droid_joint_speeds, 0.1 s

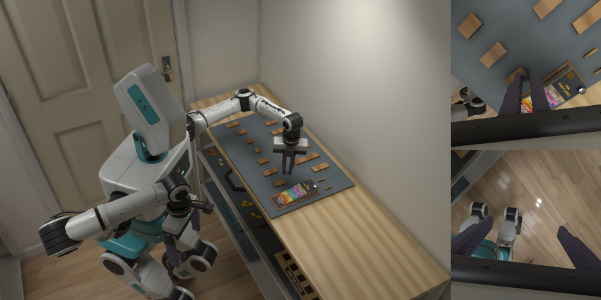R joints -10 134 46 119 -38 91 -128, 297 -224 249, 0 0 -100, 0 -100 0, 128. L joints 87 63 -74 99 92 -104 142, 452 350 76, -2 0 -100, 96 27 -2, 15. Torso joints 243. Base. Camera 726 -838 1308, -31 67 -68, 92 39 -3

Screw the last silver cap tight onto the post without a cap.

[-0.01, -0.02, -0.02, 0.04, -0.03, -0.04, 0.01, 0.00, 0.12, -0.65, -0.17, -1.05, -0.17, 0.06, 0.99, 0.93, 0.016, 0.000, 0.000, 0.00]
